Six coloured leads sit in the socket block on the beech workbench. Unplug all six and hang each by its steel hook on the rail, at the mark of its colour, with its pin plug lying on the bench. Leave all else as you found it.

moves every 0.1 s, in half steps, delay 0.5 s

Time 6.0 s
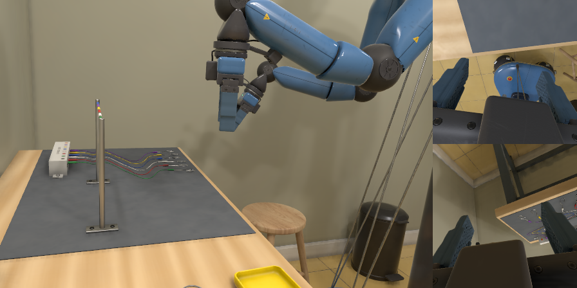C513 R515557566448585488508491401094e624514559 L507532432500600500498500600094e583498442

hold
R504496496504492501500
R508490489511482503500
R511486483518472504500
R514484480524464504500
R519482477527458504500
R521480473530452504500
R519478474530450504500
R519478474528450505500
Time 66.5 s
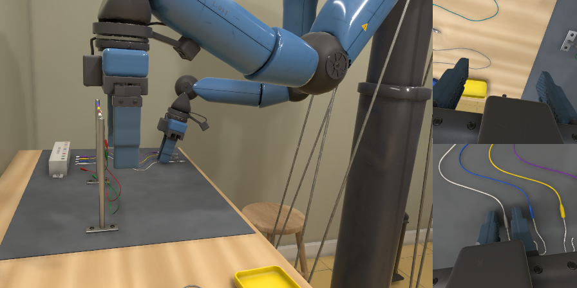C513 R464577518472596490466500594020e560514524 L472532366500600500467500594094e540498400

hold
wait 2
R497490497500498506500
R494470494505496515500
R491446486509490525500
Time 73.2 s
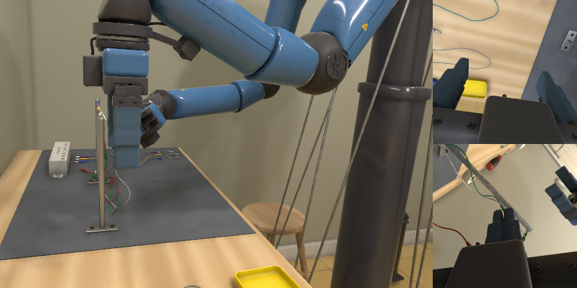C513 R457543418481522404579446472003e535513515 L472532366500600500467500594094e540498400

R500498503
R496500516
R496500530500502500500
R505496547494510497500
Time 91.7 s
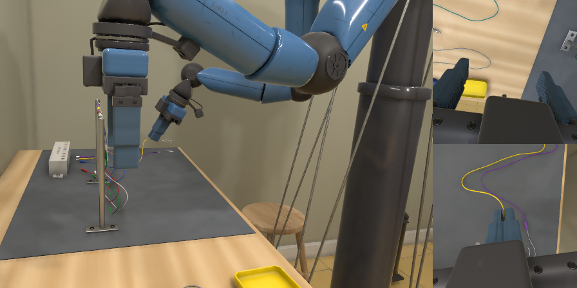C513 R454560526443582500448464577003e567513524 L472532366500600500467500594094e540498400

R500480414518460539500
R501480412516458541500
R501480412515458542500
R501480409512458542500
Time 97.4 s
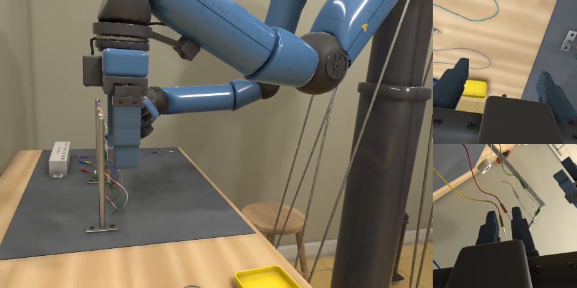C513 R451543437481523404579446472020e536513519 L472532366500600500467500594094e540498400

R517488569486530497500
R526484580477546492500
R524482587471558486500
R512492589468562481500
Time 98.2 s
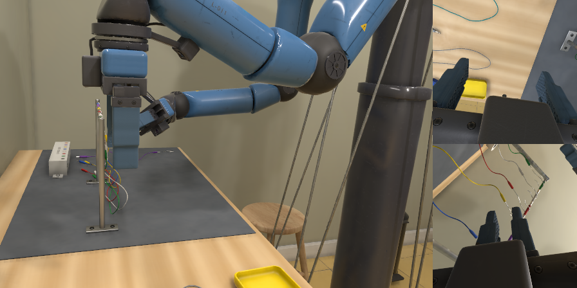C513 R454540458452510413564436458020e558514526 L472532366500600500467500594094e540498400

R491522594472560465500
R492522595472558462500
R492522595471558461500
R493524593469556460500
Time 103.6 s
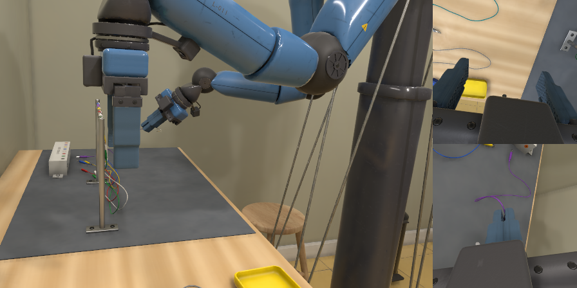C513 R449552518420560503448429547003e576511528 L472532366500600500467500594094e540498400

R508474414506458537500
R509474412504458537500
R511474408505456535500
R512474406505452535500
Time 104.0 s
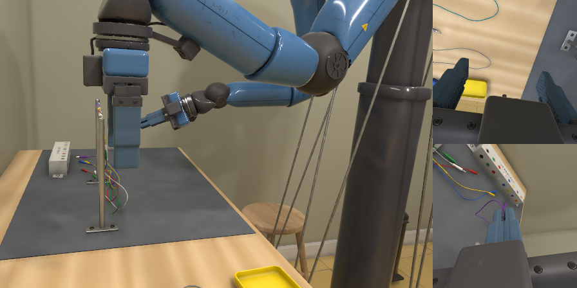C513 R450546499407533483464410524003e579510534 L472532366500600500467500594094e540498400

R515476406504450534500
R516478408503450531500
R516476411505448530500
R515478415506446528500
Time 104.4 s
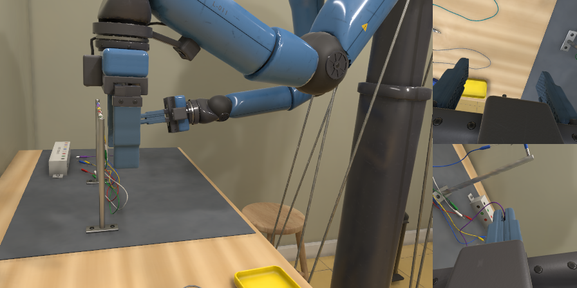C513 R451540483409510459483402513003e576511534 L472532366500600500467500594094e540498400

R515480418509446525500
R507480432509450522500
R490482452507454518500
R474486481506468511500
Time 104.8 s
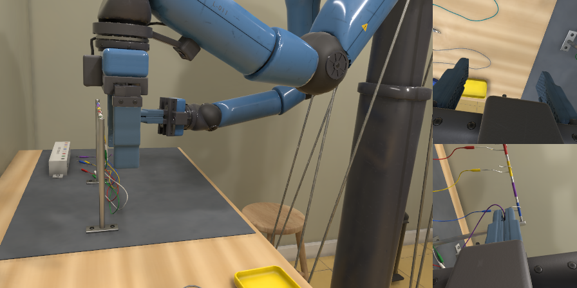C513 R455534462429491430505400508003e567513530 L472532366500600500467500594094e540498400

R462488508
R462490519
R466492521500500500500
R478496515
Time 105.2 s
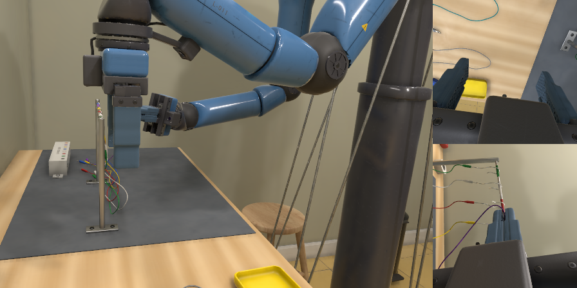C513 R458529445464484408522403508003e551515524 L472532366500600500467500594094e540498400

hold
R497500500
hold
hold
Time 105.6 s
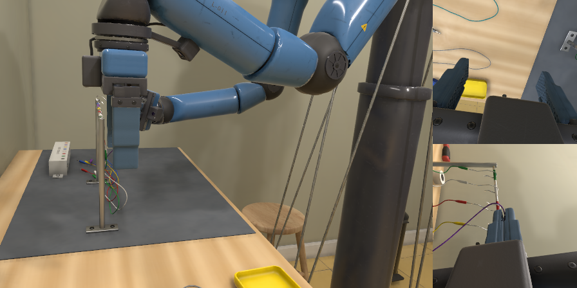C513 R451527444478485404525404509003e539514521 L472532366500600500467500594094e540498400

R499504499
R497514497
R500516494
R505514489
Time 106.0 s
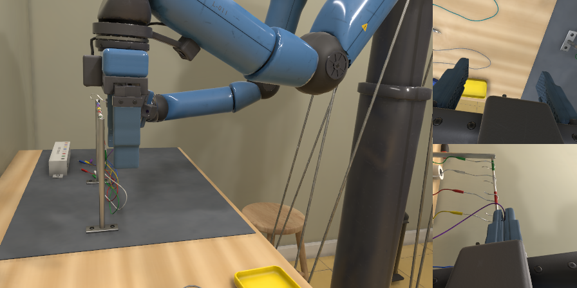C513 R448527446478486404525404509003e536513521 L472532366500600500467500594094e540498400

R511510488501498501500
R515510490
R514510494504496507500
R510510498509492514500
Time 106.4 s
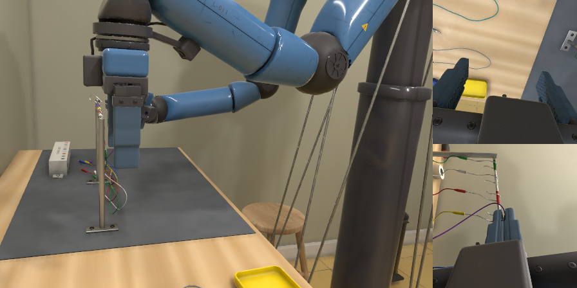C513 R448529446478485404525404509003e535513520 L472532366500600500467500594094e540498400

R506512503515490519500
R504518504519488524500
R502520504520488528500
R500518506522492529500
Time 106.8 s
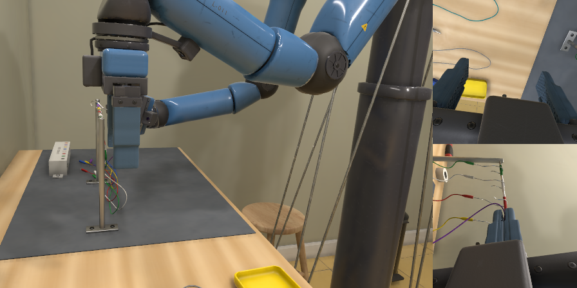C513 R450531443479486403526404508003e535513520 L472532366500600500467500594094e540498400

R497518506523496531500
R496518507523498531500
R492518506520500531500
R490518504520502531500
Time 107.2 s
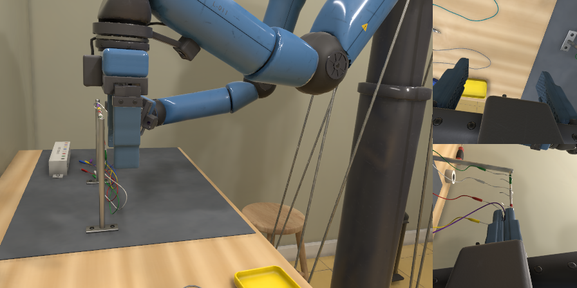C513 R451535444489495401541409500003e531513520 L472532366500600500467500594094e540498400

R490514504519504529500
R489512506518506528500
R490510504515506522500
R493506502510506515500
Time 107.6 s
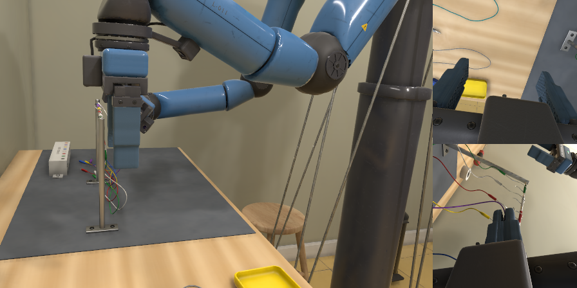C513 R451538445491508401559420489003e531512520 L472532366500600500467500594094e540498400

R496502502504504510500
hold
hold
R500500500500500500540
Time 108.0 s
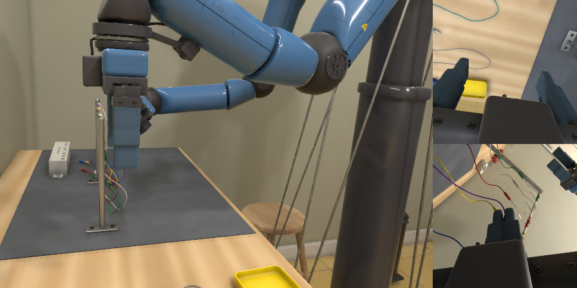C513 R448542446486519403575438477003e533513520 L472532366500600500467500594094e540498400

R500500500500500500540
R500500500500500500540
R500500500500500500540
R500500500500500500540
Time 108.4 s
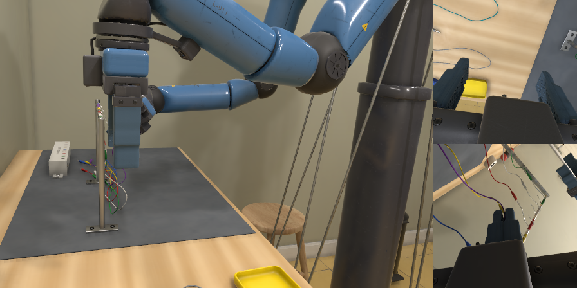C513 R447543446481522404579446472003e534513520 L472532366500600500467500594094e540498400

R500498500500500500540
R500498500500500500540
R500500500500500500540
R501500501500500500539
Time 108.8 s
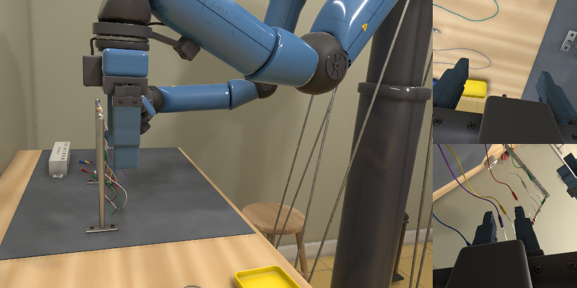C513 R447543446481522404579446472035e534513520 L472532366500600500467500594094e540498400

hold
hold
hold
hold
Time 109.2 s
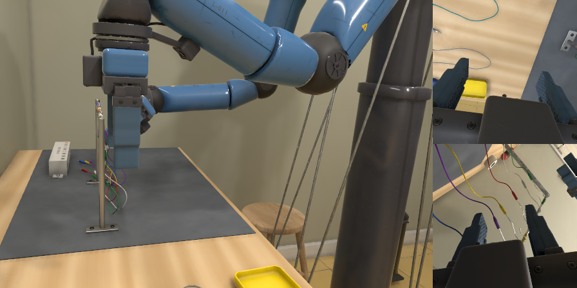C513 R447543446481522404579446472069e534513520 L472532366500600500467500594094e540498400

R499500510
R495500526
R501496545496512496500
R510490559490526493500
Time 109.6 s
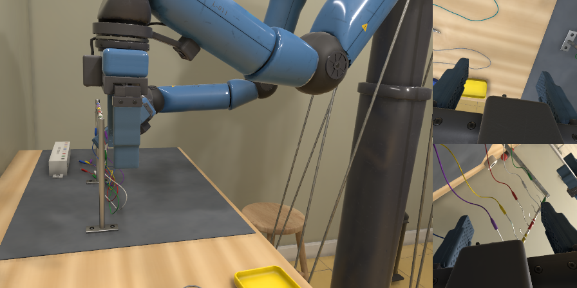C513 R447543446481522404579446472094e534513520 L472532366500600500467500594094e540498400

R523484563481540485500
R534480560473550477500
R539480546468554470500
R539480526464550465500
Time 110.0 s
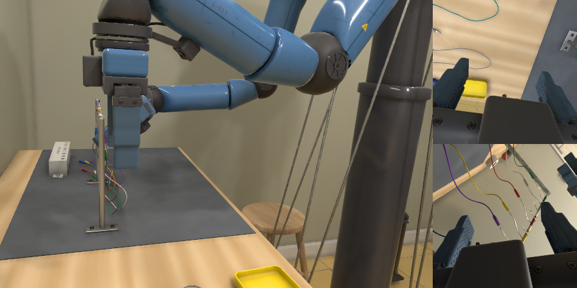C513 R446543450480522405579446471094e534513521 L472532366500600500467500594094e540498400

R537482511460544461500
R535484501457540458500
R538486495454536456500
R541488492454532456500
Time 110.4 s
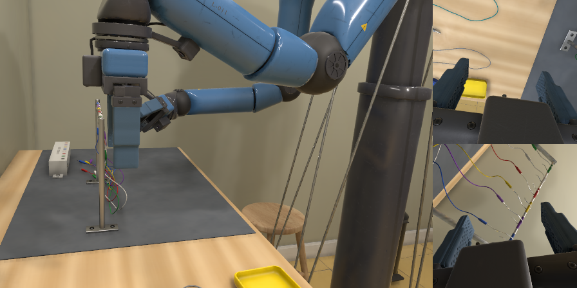C513 R452540464453513413558430458094e554515525 L472532366500600500467500594094e540498400

R541488492455528454500
R541486492454528453500
R542488491455528451500
R542492488457526450500
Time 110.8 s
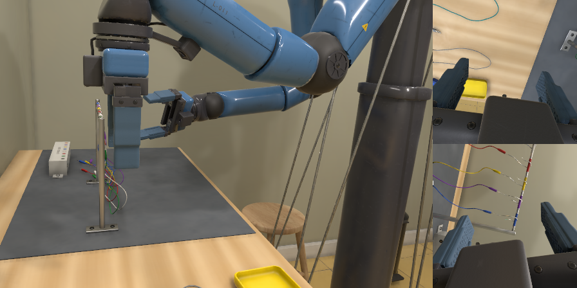C513 R461535465428507431515404474094e576511534 L472532366500600500467500594094e540498399

R541492489459526450500
R542492491461526448500
R544494489461528448500
R544494489464530448500
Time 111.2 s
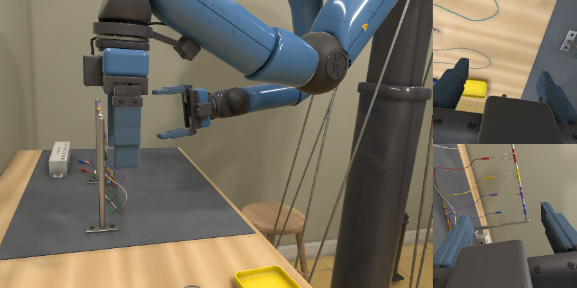C513 R469533464419513443481402505094e578508544 L472532366500600500467500594094e540498400

R542494488466532448500
R542494488468534447500
R544496489472536445500
R544496489475538445500
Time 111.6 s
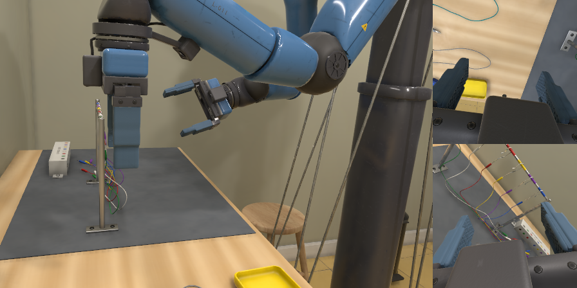C513 R480531461417532455448427545094e570507556 L472532366500600500467500594094e540498400

R542496491479540450500
R541494492482540452500
R532494492486532459500
R523496494494524469500
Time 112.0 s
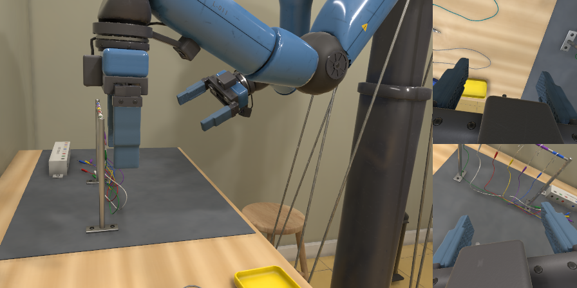C513 R490530459424555465441465573094e562509554 L472532366500600500467500594094e540498400

R513498495497514483500
R504498498
hold
hold
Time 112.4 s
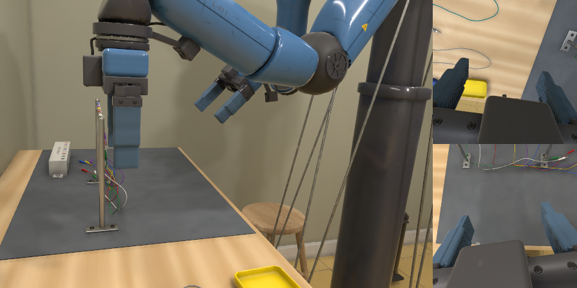C513 R499529457437573474455494589094e558512546 L472532366500600500467500594094e540498400

hold
hold
hold
hold
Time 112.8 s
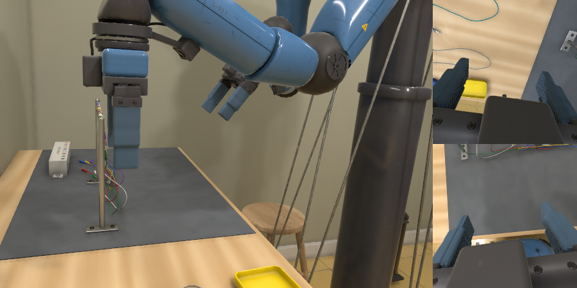C513 R501529456444579477462500593094e556513540 L472532366500600500467500594094e540498400

hold
hold
hold
hold
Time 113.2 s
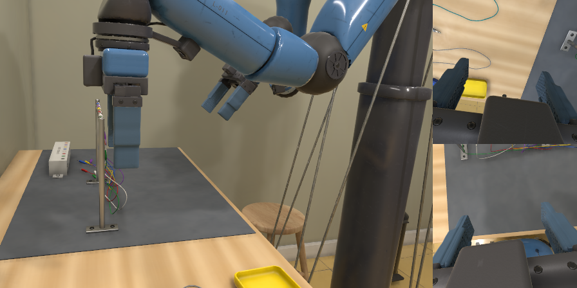C513 R501529456444579477462500593094e556513540 L472532366500600500467500594094e540498400

hold
hold
hold
hold
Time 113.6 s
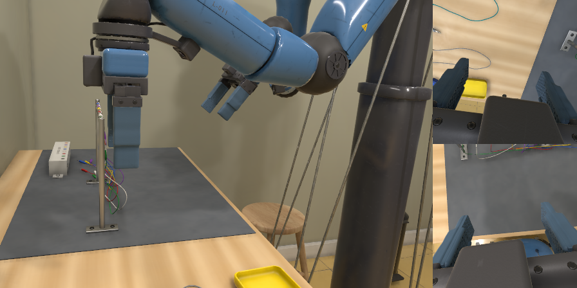C513 R501529456444579477462500593094e556513540 L472532366500600500467500594094e540498400

done
